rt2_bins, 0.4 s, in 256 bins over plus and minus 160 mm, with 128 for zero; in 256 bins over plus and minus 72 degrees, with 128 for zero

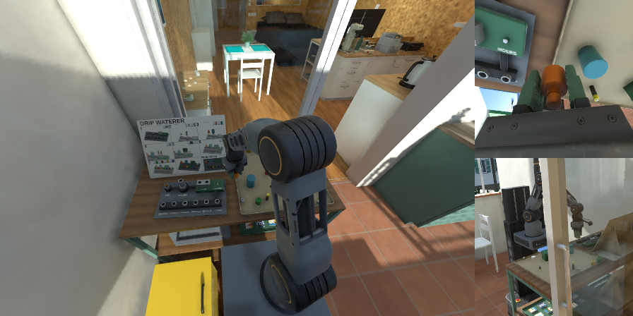R 463 112 118, 1 0 -100, 42 -91 1, 33. Base. Head -7 47. Camera 19 157 693, 68 -8 -73, -12 -99 0

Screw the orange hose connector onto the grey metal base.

0 133 218 132 127 128 153 255 128 128 128 128 128
